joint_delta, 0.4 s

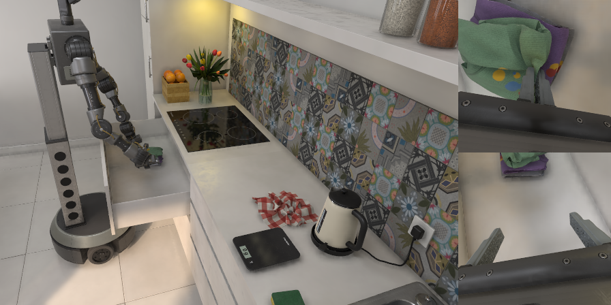R joints 0 21 7 51 -67 -12 -43, 353 -286 195, 27 67 -69, 96 -23 16, 110. L joints 28 1 -108 36 -7 -28 10, 379 82 81, 32 -8 -94, -92 22 -33, 5. Torso joints 943. Base. Camera -61 -2059 1323, 42 76 -50, 89 -45 6

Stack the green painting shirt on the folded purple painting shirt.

R500500500499500500500500 L492513499527501483500531 B500500500
